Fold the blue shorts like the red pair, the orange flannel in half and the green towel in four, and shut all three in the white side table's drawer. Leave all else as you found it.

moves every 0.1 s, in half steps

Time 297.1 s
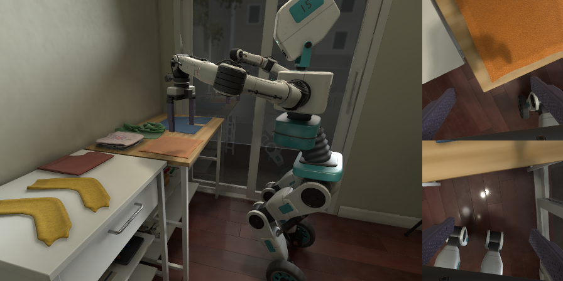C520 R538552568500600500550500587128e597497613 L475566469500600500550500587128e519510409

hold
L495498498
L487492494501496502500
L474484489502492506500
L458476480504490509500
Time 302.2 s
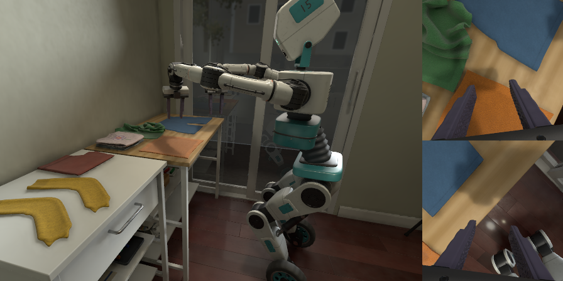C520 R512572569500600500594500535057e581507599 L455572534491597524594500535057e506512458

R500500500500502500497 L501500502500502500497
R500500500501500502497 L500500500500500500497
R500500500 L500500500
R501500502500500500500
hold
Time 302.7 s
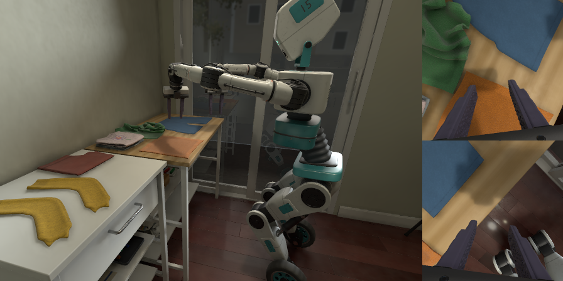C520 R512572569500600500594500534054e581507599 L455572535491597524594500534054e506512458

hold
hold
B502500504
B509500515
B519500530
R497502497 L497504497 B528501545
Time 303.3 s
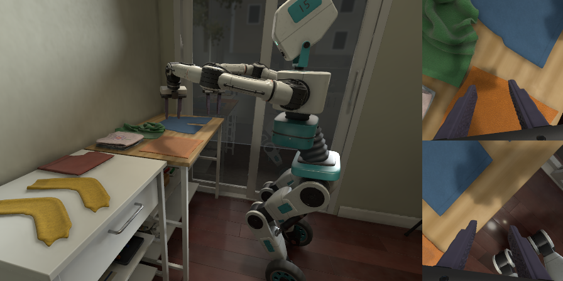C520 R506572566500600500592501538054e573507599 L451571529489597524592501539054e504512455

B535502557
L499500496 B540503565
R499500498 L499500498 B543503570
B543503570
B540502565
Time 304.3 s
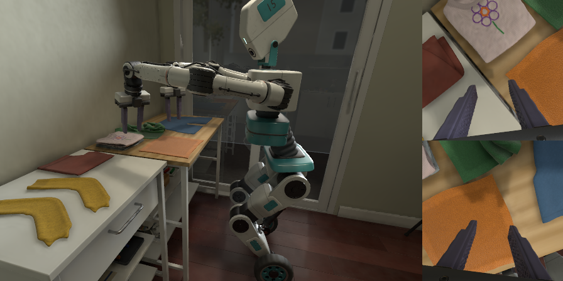C520 R455572525500600500570500571054e504507582 L418572469481597518570500571054e498512422

B509500483
B519500467
R497502503 L496502501 B529499453
L497502503 B536498442
L498500505 B540497435
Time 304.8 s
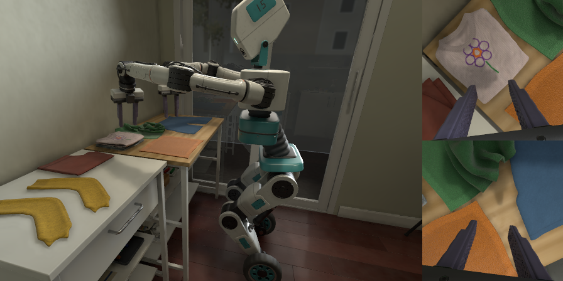C520 R447572545500600500579500561054e504507595 L403572495484597521579500561054e475512438

R501500502 B543497432
B543498432
B540498436
B534498444
B527498455
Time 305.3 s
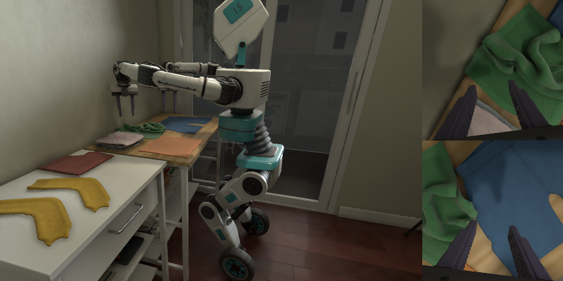C520 R439572583500600500592500540054e506507617 L384572545490597523592500540054e439512472

R501500497 L501498497 B518499469
B509500485
R500498496 L500498496 B502500490
L500498494 B499500478
L501500502 B499500460
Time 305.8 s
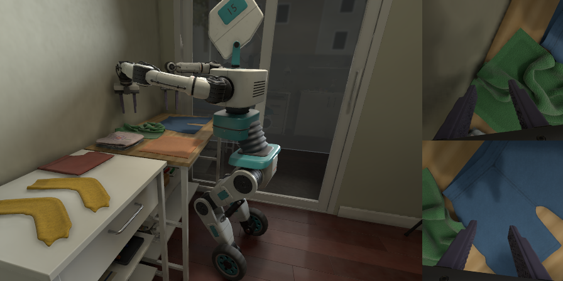C520 R439572593500600500594500533054e510507623 L382572559491597524594500533054e431512484

B500500447
R501500504 B500500445
L500500500 B500500453
R499500498 B500500468
hold
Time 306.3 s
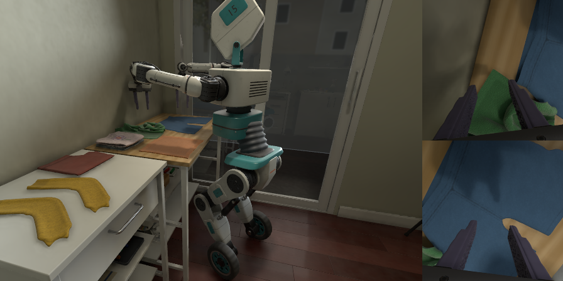C520 R455572613499600500599501515054e529507629 L393572591496597525599500515054e427512506

R497500497 L498500494 B500500498
B500500499
B500500497
B500500495
B500500493
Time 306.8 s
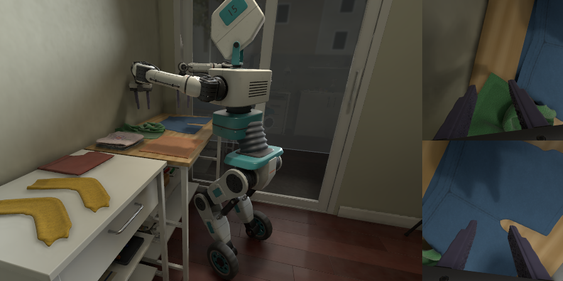C520 R456572613500600500599500513054e530507629 L393572592496597526599500514054e427512506

B500500491
B500500490
B500500489
B500500488
B500500487
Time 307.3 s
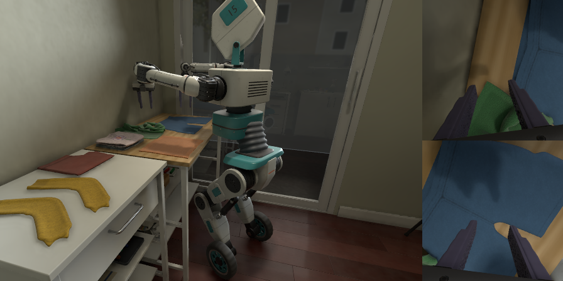C520 R460572617500600500600500510054e534507629 L396572598497597526600500510054e426512511

B500500486
B500500485
B500500485
B500500484
B500500483
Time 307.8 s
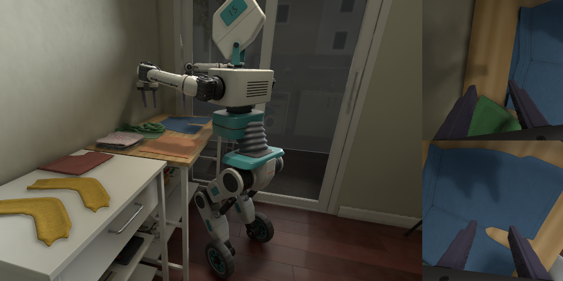C520 R465572622500600500600500504054e540507630 L401572607499597526600500504054e426512518

B500500483
B500500483
B500500482
B500500482
B500500483
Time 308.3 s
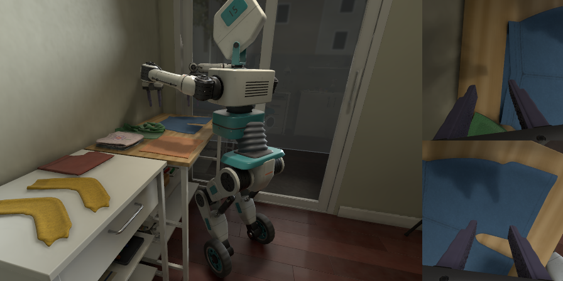C520 R473572627500600500600500497054e548507630 L407572617500597526600500497054e426512527

B500500483
B500500483
B500500484
B500500485
B500500486
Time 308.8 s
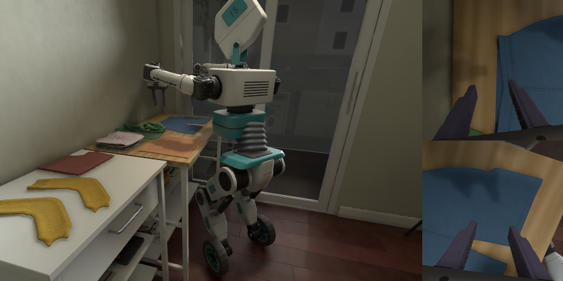C520 R479572632500600500600500491054e555507630 L414572625502597526600500491054e427512534

B500500486
B500500487
B500500488
B500500490
B500500491
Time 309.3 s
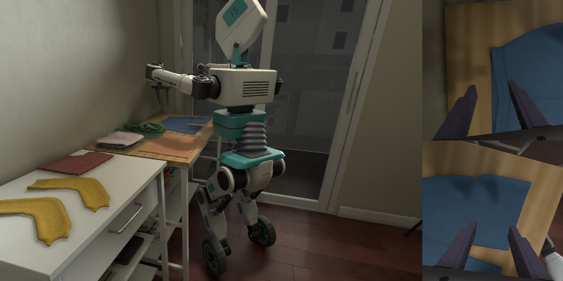C520 R485572635500600500599500486054e560507630 L419572632503597526599500486054e428512540

B500500493
B500500494
B500500495
B500500497
B500500498
